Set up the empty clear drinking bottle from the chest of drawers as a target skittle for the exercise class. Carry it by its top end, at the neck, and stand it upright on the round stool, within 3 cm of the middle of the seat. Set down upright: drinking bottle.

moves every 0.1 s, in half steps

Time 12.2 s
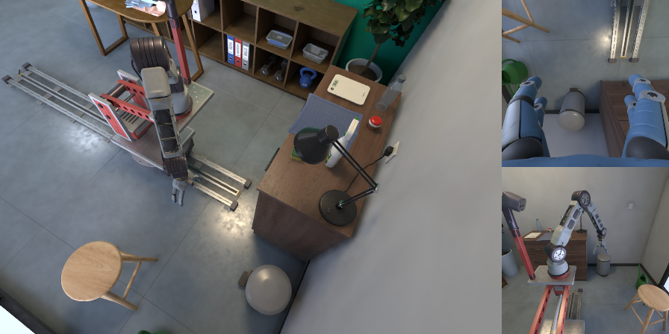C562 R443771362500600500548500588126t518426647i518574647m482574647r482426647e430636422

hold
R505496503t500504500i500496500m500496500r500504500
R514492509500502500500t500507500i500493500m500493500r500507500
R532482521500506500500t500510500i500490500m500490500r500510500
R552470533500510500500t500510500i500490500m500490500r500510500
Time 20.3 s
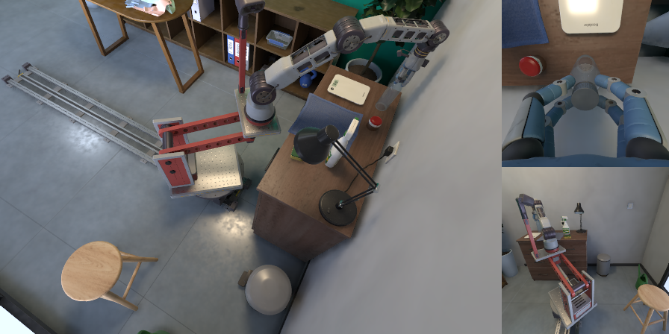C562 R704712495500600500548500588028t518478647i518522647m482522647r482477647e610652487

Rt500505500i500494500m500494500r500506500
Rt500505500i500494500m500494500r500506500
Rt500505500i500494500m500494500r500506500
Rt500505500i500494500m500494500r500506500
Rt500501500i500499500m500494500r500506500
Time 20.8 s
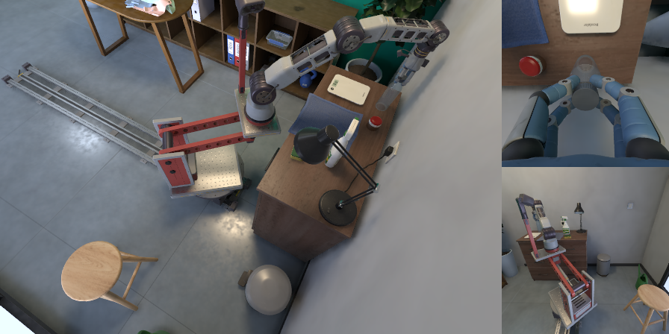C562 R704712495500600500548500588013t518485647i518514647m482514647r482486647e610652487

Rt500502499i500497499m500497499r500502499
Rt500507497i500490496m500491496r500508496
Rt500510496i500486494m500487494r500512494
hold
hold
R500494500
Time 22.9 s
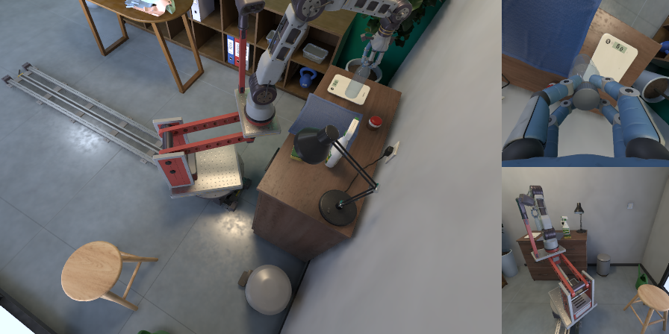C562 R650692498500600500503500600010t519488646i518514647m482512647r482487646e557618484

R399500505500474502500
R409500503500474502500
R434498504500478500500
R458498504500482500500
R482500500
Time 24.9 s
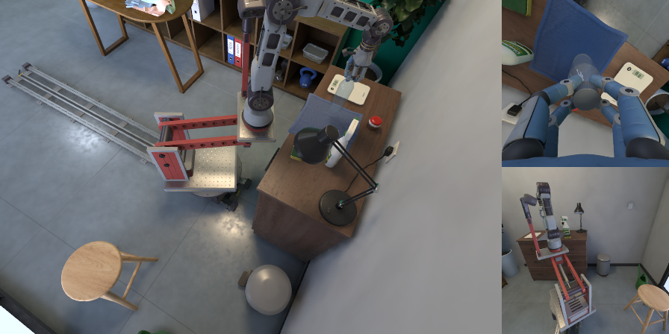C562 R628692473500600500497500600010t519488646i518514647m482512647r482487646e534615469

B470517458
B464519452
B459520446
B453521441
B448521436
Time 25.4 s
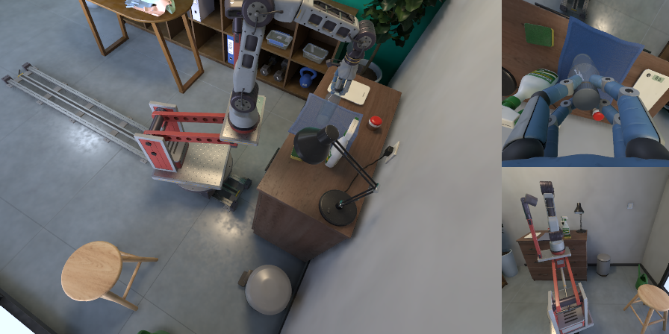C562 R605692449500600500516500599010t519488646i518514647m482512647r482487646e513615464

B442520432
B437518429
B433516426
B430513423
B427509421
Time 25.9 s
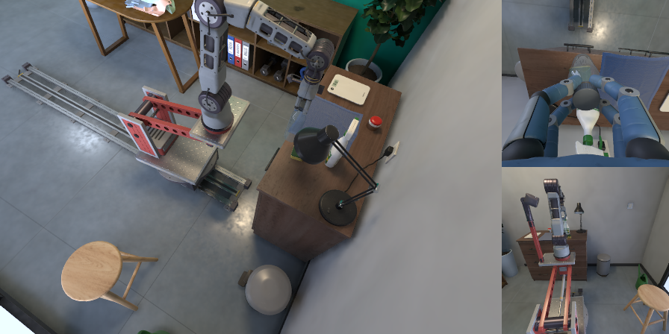C562 R561692421500600500541500591010t519488646i518514647m482512647r482487646e476615458

B425505421
B425501421
B426497422
B428492423
B430488425
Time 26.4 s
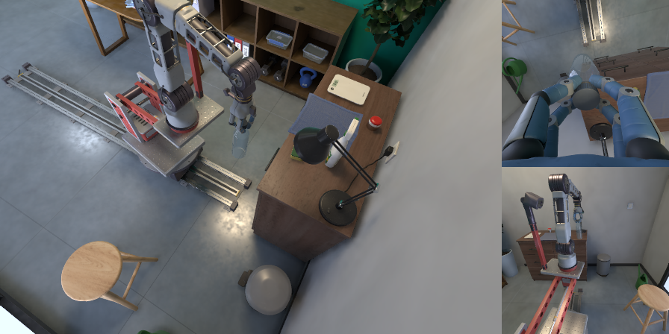C562 R499692396500600500566500576010t519488646i518514647m482512647r482487646e428615456

B434486427
B439483431
B446481434
B451480439
R502500500 B457480444
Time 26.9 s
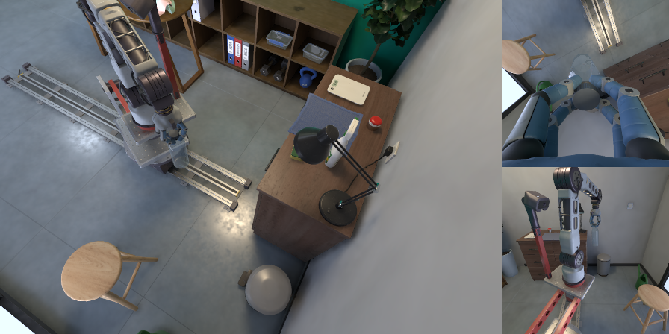C562 R437692381500600500582500557010t519488646i518514647m482512647r482487646e383615457

B462481450
B468483456
B474484463
B480486470
B485490477
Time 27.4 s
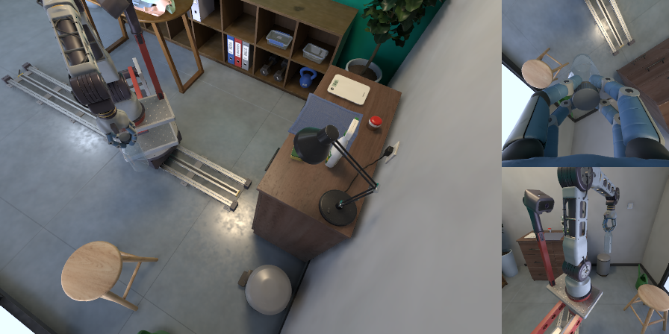C562 R397692376500600500590500544010t519488646i518514647m482512647r482487646e356615459

B490493484
B495496491
hold
hold
hold
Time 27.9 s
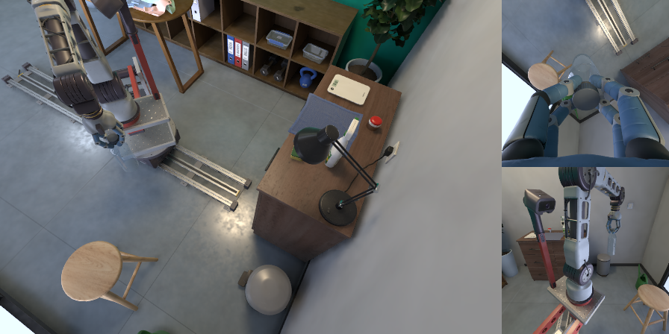C562 R389692375500600500591500541010t519488646i518514647m482512647r482487646e350615460

hold
hold
R493506492500502500500
R486516481
R471530461500506498500
R458544446500508498500
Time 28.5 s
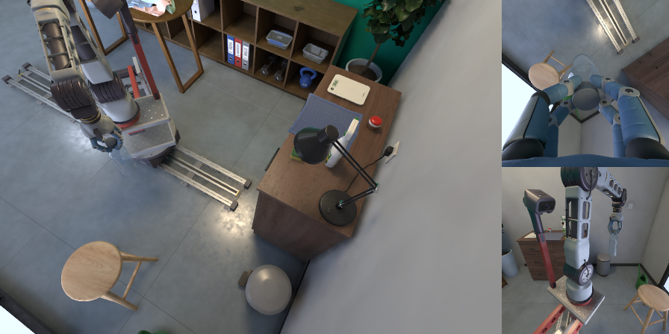C562 R386695371500600500592499539010t519488646i518514647m482512647r482487646e351615457

R445560429500512498500
R438568417500512500500
R433574410500514500500
R431576408498514500500
R431580410498514500500
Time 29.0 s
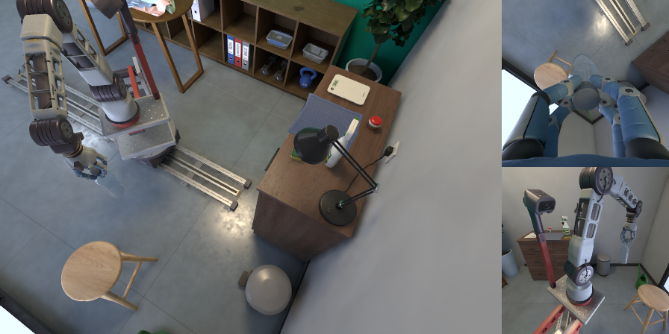C562 R371711352502600501596498529010t519488646i518514647m482512647r482487646e352619437

R433580410498514500500
R435580413500514500500
R435580413500514500500
R437584413498514500500
R437586413498514500500
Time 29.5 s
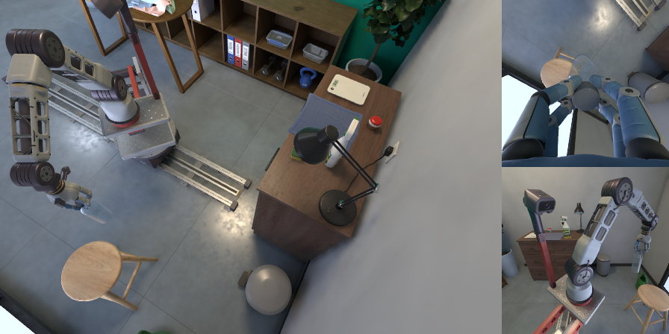C562 R352735327503600501599497515010t519488646i518514647m482512647r482487646e348631411

R438586415498514500500
R438588415498514500500
R440590418498514500500
R441594420500514500500
R443596423500516500500
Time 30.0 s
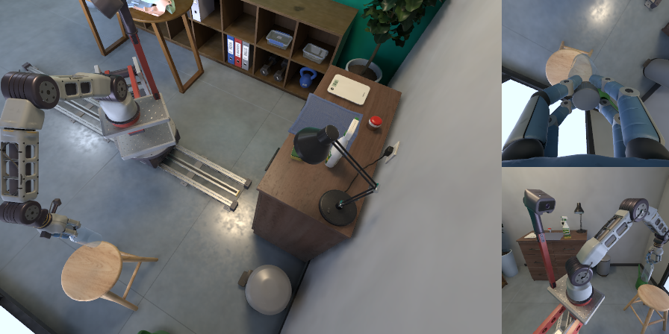C562 R335759305504600501600496503010t519488646i518514647m482512647r482487646e340651388

R444600425498516500500
R447604430498514500500
R450606434498514500500
R459602442498512500500
R467592454498510500500
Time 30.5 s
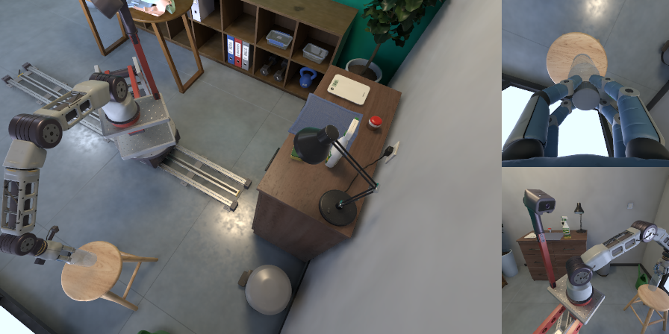C562 R322786288505600500599495490010t519488646i518514647m482512647r482487646e332680371

R478576467498510500500
R485560476498508500500
R491540484
R496526491498502500500
R499510496
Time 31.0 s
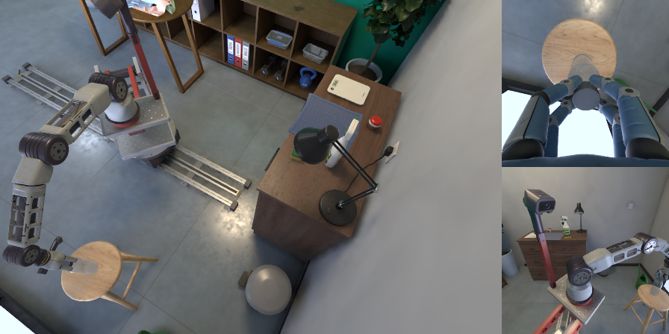C562 R318800282505600499599495484010t519488646i518514647m482512647r482487646e329696366

hold
hold
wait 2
R500500502
R498504502
R496508501
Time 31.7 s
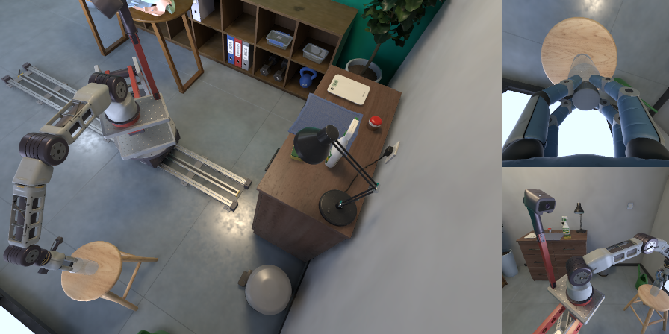C562 R318801282505600499599495484010t519488646i518514647m482512647r482487646e329696366

R496510501
R495508503
R495508503
R495508503
R498508502
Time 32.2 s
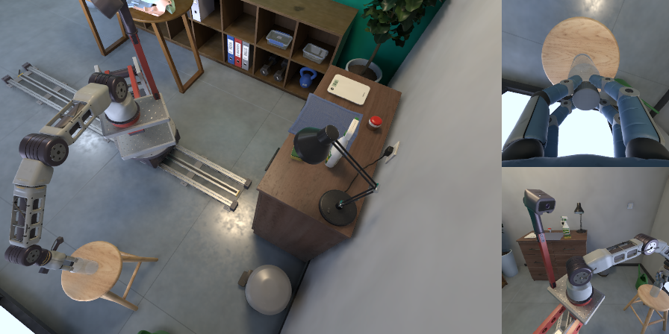C562 R316803282505600499599495484010t519488646i518514647m482512647r482487646e328698366

R498510500
R500512500
R500512500
R500500500
hold
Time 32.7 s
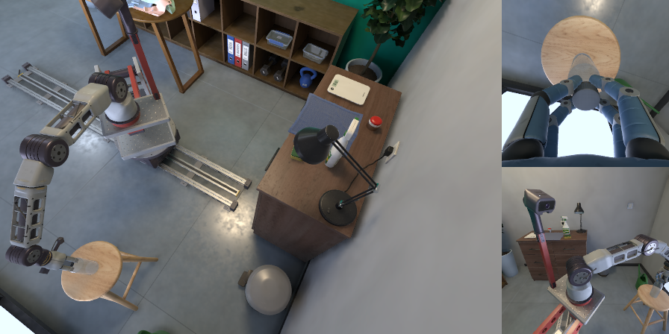C562 R316805282505600499599494484009t519488646i518514647m482512647r482487646e328699365

hold
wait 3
R502500500t500509497i500483493m500485493r500515494
Rt500498499i500496497m500498497r500503498
Rt500483501i500514500m500515500r500486500
Rt499480501i500522500m500524500r500477500
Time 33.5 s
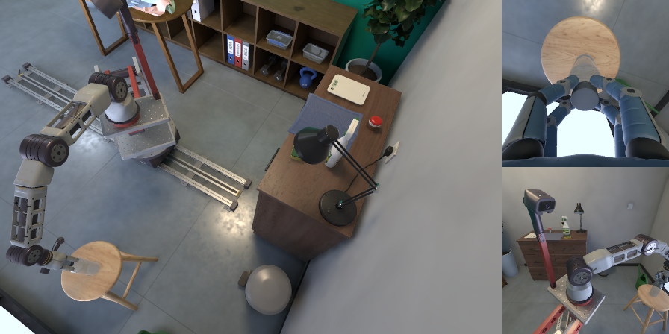C562 R316805282505600499599495484023t519479646i518518646m482518646r482482646e329699365

Rt499478500i500525500m500524500r500476500
Rt500489500i500514500m500514500r500486500
Ri500505500r500495500
hold
R500496500
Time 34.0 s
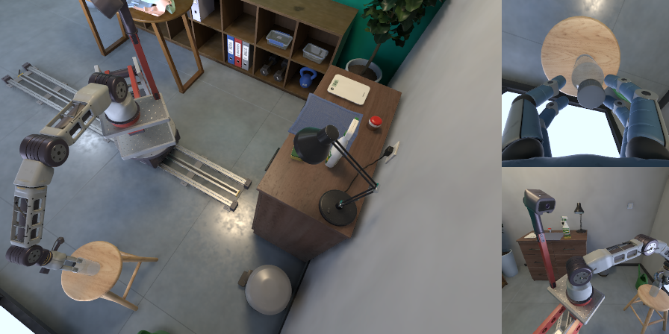C562 R316805282505600499599495484057t519464647i518536647m482536646r482464646e328698365

R500488500
R500472502
R502450502
R502428509
R504410519502500500500
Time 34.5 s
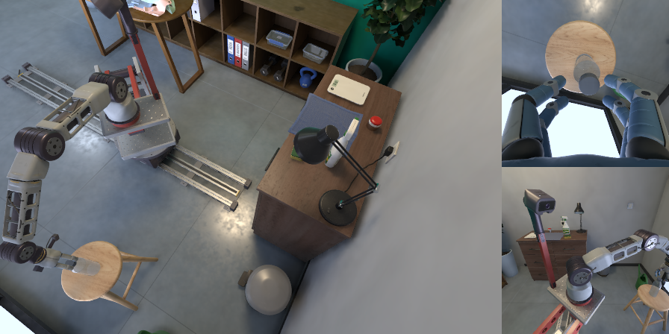C562 R317795283505600499599495484057t519464647i518536647m482536646r482464646e329691367

R504398529
R506400538
R506418540
R505444534
R504470521
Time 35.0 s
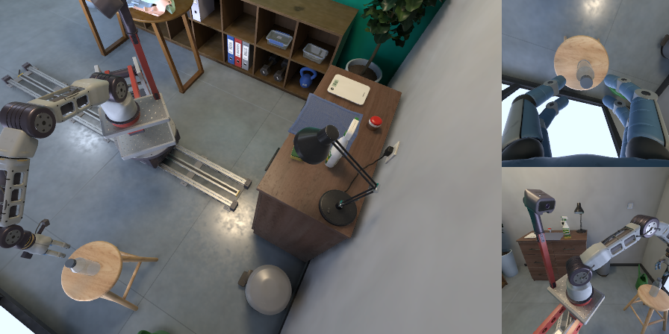C562 R318772293505600499599495484057t519464647i518536647m482536646r482464646e330669376

R502488509
R500498502
hold
hold
hold
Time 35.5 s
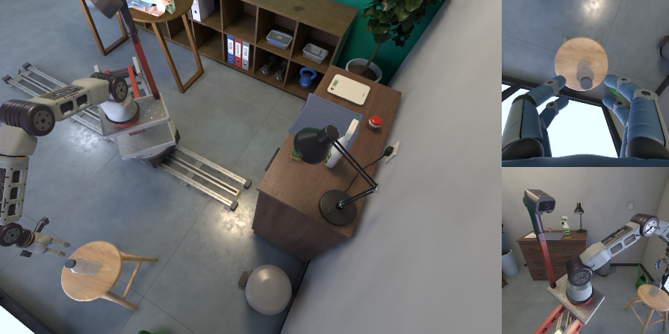C562 R318771293505600500599495484057t519464647i518536647m482536646r482464646e331667377

hold
hold
hold
hold
hold
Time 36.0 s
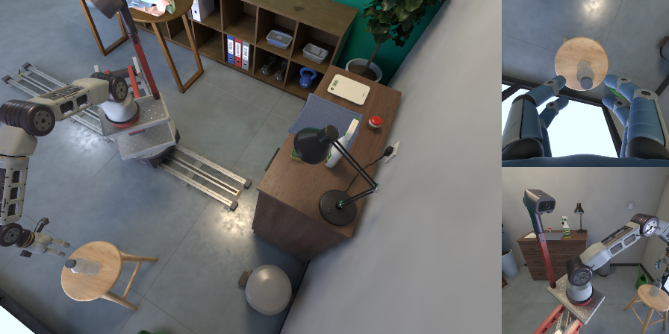C562 R318771293505600500599495484057t519464647i518536647m482536646r482464646e331667377

hold
hold
hold
hold
hold
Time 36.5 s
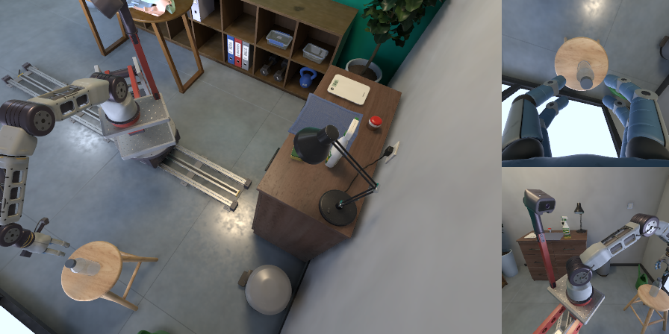C562 R318771293505600500599495484057t519464647i518536647m482536646r482464646e331667377

done
